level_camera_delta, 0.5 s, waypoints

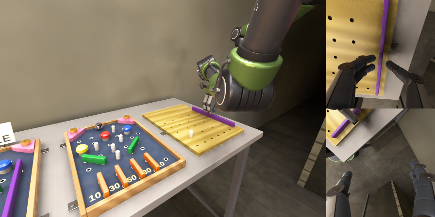R 421 151 837, 0 100 0, -5 0 100, 126, tips 0 -75 146, 12 74 147, -12 74 147. L 252 291 733, 0 100 -1, 81 1 58, 23, tips 0 21 146, 12 -19 147, -12 -19 146. Base. Camera 336, 0 36 93, 100 0 0

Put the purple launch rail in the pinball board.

R500500500 L500523500500500500500t500499500i500501500m500500500 B500500500
